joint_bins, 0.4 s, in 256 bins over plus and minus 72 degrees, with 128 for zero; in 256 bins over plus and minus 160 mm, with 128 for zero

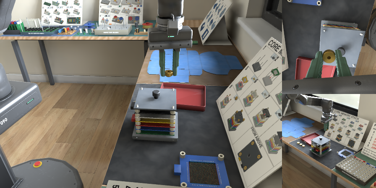R joints -12 51 56 0 73 -97, 693 70 970, 0 0 -100, -94 -33 0, 23. Torso joints 453. Base. Camera 789 -516 1241, -26 83 -50, 96 27 -4

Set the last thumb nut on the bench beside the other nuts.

120 123 142 129 119 220 33 128 128 128 128
